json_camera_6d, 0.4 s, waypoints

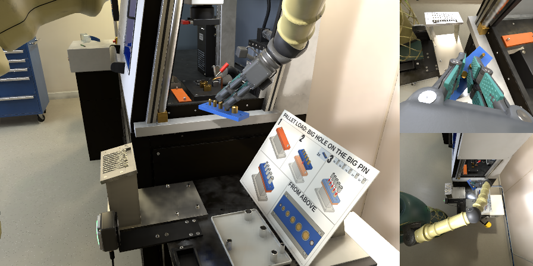R 76 -100 904, -68 58 44, 24 -40 89, 15. Camera 630, 0 -91 -41
{"arm": {"position": [0.076, -0.100, 0.904], "rotation": [-0.693, -0.709, -0.132, 0.238, -0.397, 0.886], "gripper": 0.015}}

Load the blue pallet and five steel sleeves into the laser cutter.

{"arm": {"position": [0.025, -0.179, 1.025], "rotation": [-0.523, -0.840, 0.145, 0.673, -0.303, 0.675], "gripper": 0.007}}
